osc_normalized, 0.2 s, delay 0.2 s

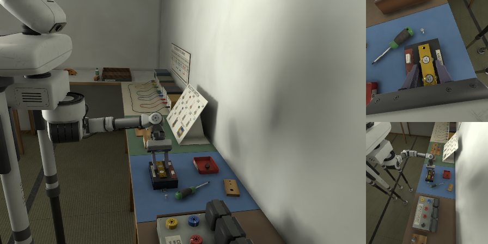R 586 163 62, 7 -64 -76, -99 -10 -1, 43. Base. Camera 491 -907 709, 16 92 -37, 99 -14 7

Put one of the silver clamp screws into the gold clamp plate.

[0.014, 0.079, 0.061, 0.092, 0.107, 0.216, 0.21, 0.000, 0.000, 0.000]
